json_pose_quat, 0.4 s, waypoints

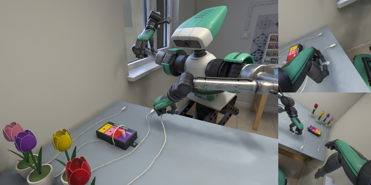R 365 -163 297, 0 0 -100, 96 29 0, 96, tips 15 -12 123, 21 106 124, 4 106 125, -13 107 122, -28 104 102. L 452 91 55, -27 -9 -96, -48 88 5, 1, tips 18 -35 106, 19 -57 107, 6 -44 65, -10 -41 58, -21 -41 53. Base. Camera 862 532 420, -48 -79 -38, -84 54 -6
{"right": {"position": [0.365, -0.163, 0.297], "rotation": [0.000, 0.596, 0.803, 0.000], "gripper": 0.096, "thumb": [0.015, -0.012, 0.123], "index": [0.021, 0.106, 0.124], "middle": [0.004, 0.106, 0.125], "ring": [-0.013, 0.107, 0.122], "little": [-0.028, 0.104, 0.102]}, "left": {"position": [0.452, 0.091, 0.055], "rotation": [0.145, 0.249, -0.958, 0.010], "gripper": 0.001, "thumb": [0.018, -0.035, 0.106], "index": [0.019, -0.057, 0.107], "middle": [0.006, -0.044, 0.065], "ring": [-0.010, -0.041, 0.058], "little": [-0.021, -0.041, 0.053]}, "base": [0.000, 0.000, 0.000]}

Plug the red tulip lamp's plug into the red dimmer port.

{"right": {"position": [0.366, -0.163, 0.296], "rotation": [0.000, 0.596, 0.803, -0.001]}, "left": {"position": [0.501, 0.093, 0.112], "rotation": [0.006, 0.299, -0.953, -0.053], "gripper": 0.000, "thumb": [0.019, -0.039, 0.103], "index": [0.020, -0.053, 0.105], "middle": [0.006, -0.044, 0.063], "ring": [-0.010, -0.042, 0.057], "little": [-0.021, -0.041, 0.051]}}
